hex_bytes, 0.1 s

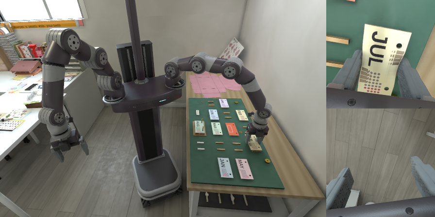R -424 587 476, 0 100 0, 94 0 33, 94. L 483 764 675, 0 100 -1, 99 0 -10, 58. Base. Camera 1621, -3 59 80, 100 5 0

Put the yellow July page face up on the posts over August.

8047FB80180080080000087F6FC7C7800800800637800800800
